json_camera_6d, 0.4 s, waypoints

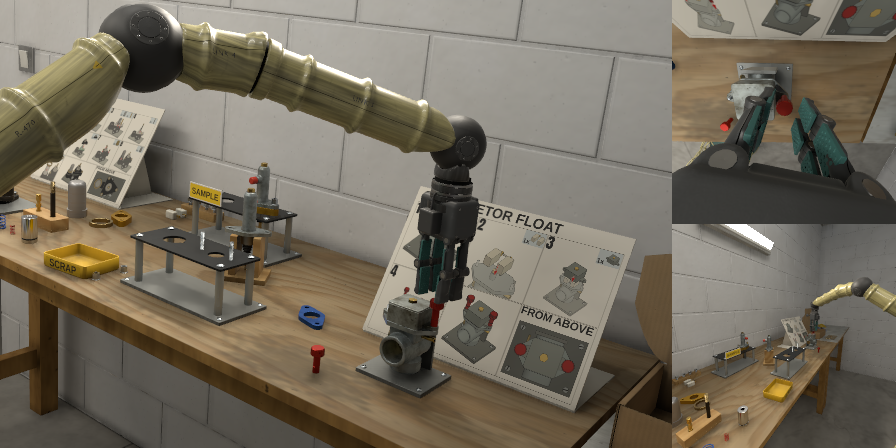R 165 99 1266, -9 96 27, 59 27 -76, 34. Base. Camera 595, 9 -96 -27
{"arm": {"position": [0.165, 0.099, 1.266], "rotation": [0.801, -0.093, 0.592, 0.593, 0.267, -0.760], "gripper": 0.034}, "base": [0.000, 0.000, 0.000]}

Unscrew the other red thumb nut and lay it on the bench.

{"arm": {"position": [0.163, 0.117, 1.271], "rotation": [0.801, -0.092, 0.592, 0.593, 0.267, -0.760], "gripper": 0.034}, "base": [0.000, 0.000, 0.000]}
